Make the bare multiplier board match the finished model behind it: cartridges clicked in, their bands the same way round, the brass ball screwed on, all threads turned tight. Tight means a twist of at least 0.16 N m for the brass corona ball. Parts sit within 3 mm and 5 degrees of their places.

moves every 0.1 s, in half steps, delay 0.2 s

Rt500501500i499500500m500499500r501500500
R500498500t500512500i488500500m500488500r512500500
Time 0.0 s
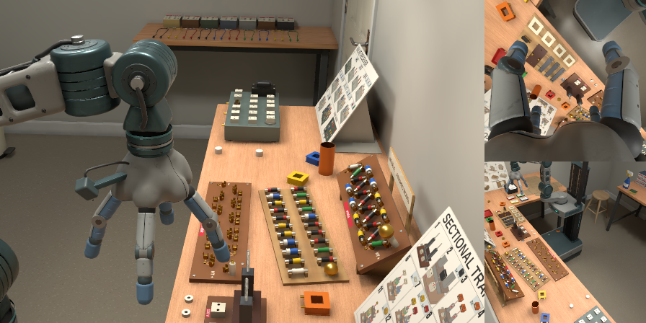C526 R473621419500600500504500600160t500407658i593500658m500593658r407500658e403573424

R500496500
R500494500t500511499i489500499m500489499r511500499
Rt500510499i490500499m500490499r510500499
Rt500511500i489500500m500489500r511500500
Rt500513500i488500500m500488500r512500500
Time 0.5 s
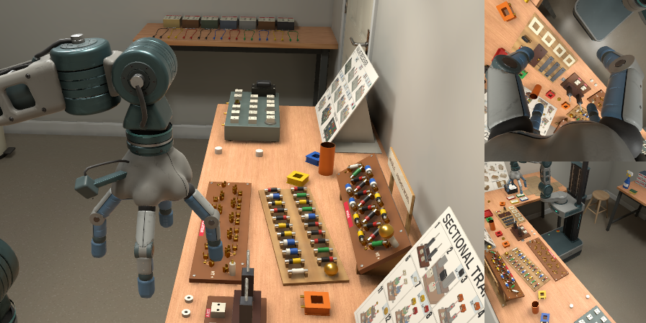C526 R473620419500600500504500600144t500419658i582500658m500582658r418500658e403573424

Rt500513500i488500500m500488500r512500500
Rt500512500i488500500m500488500r512500500
Rt500512500i488500500m500488500r512500500
R500494500t500512500i488500500m500488500r512500500e500494500
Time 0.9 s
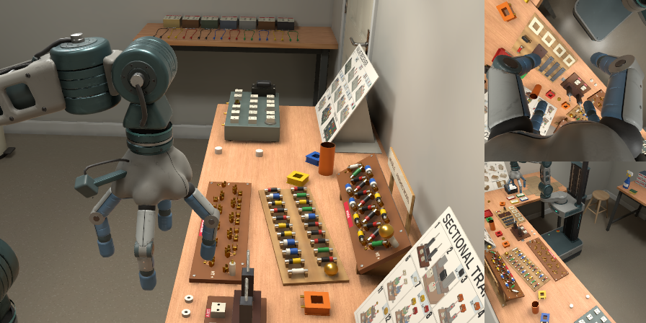C526 R473620419500600500504500600116t500434657i569500658m500569658r431500658e403573424

R500480500t500512500i488500500m500488500r512500500e500478500
R500464500t500512500i488500500m500488500r512500500e500464500
R500458500t500512500i488500500m500488500r512500500e500458500
R500464500t500512500i488500500m500488500r512500500e500462500
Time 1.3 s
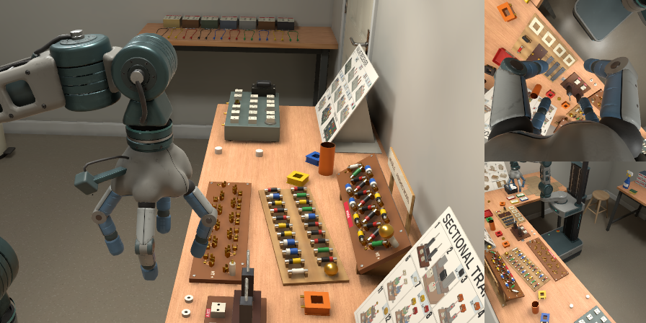C526 R473618419500600500504500600088t500448657i555500658m500555658r445500658e403571424

R500478500t500512500i488500500m500488500r512500500e498476499
Rt500512500i487500500m500487500r513500500e500492500
Rt500512500i487500500m500487500r513500500
Rt500505500i487500500m500487500r513500500
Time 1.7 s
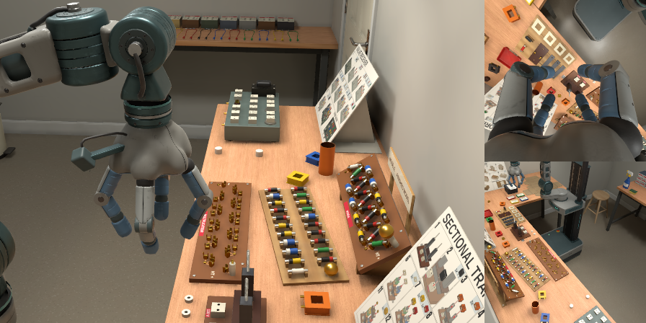C526 R473611419500600500504500600059t500463658i541500658m500541658r459500658e403563424

Rt500505500i494500500m500494500r506500500
Ri494500500m500494500r506500500
Rt500507498i492500497m500492497r508500497
Rt500501499i498500499m500498499r502500499 B500500501
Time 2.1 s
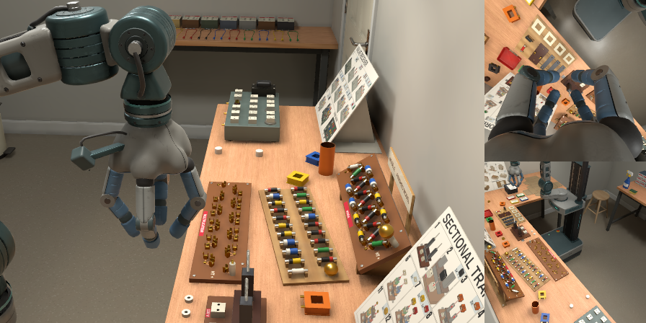C526 R473611419500600500504500600035t500473658i527500658m500527658r473500658e403563424

Rt500499500 B500500505
Ri502500501m500502501r498500501 B500500512
Rt500499501 B500500519
B500500524
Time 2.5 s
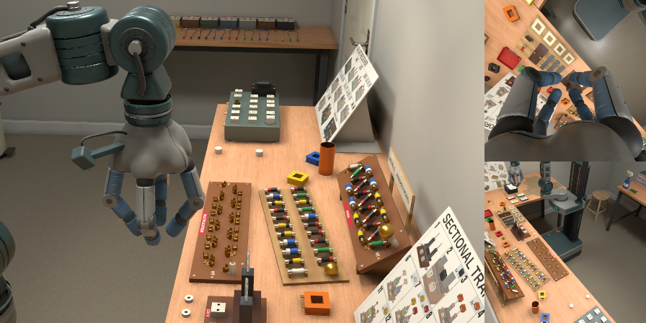C526 R473611420500600500503500600028t500477657i524500656m500524656r476500656e404563425

B500500529
B500500534
B500500540
R499500502 B500500545
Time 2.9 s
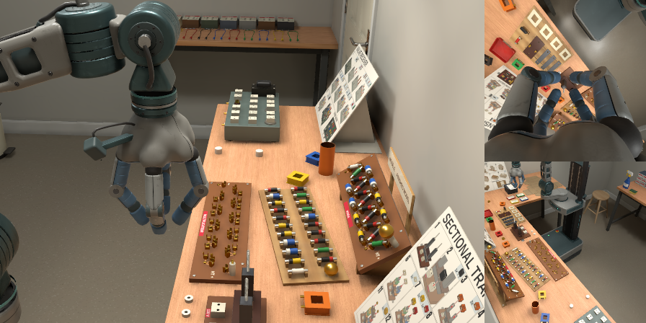C526 R474611429500600500496500600030t500475658i525500657m500525657r475500657e404563429

B500500549
B500500553
R502500501 B500500558
B500500563
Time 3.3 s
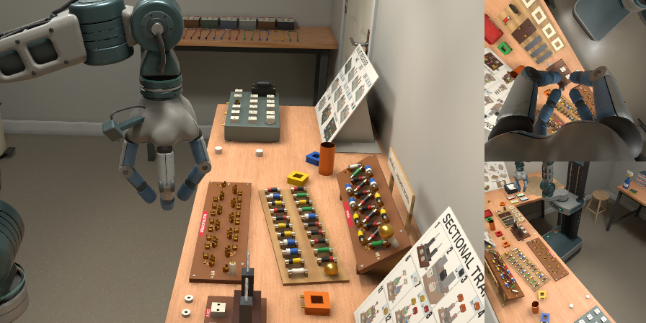C526 R474611444500600500485500599030t500476658i525500657m500525657r475500657e405563437

R499500502 B500500567
B500500570
B500500572
B500500575
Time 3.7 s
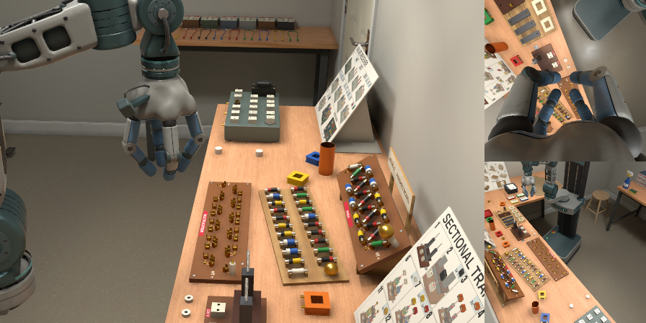C526 R470611471500600500464500593030t500476658i525500657m500525657r475500657e404563448

B500500578
B500500581
B500500582
B500500583
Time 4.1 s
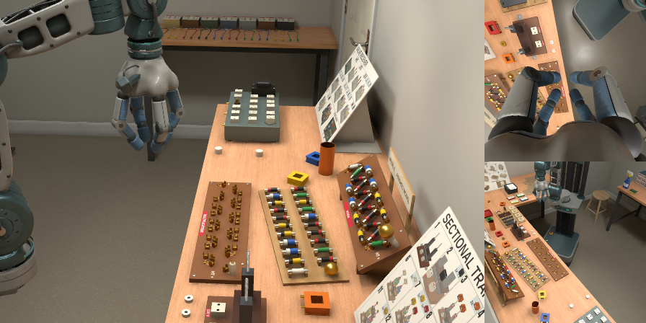C526 R459611498500600500444500583030t500476658i525500657m500525657r475500657e400563461

B500500584
B500500585
B500500585
B500500584
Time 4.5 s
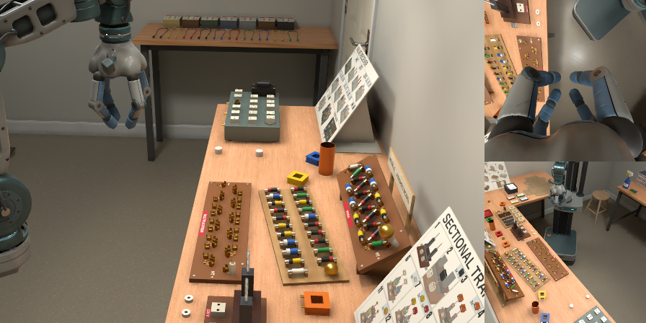C526 R440611525500600500425500566030t500476658i525500657m500525657r475500657e392563474

B500500583
B500500581
B500500580
B500500578
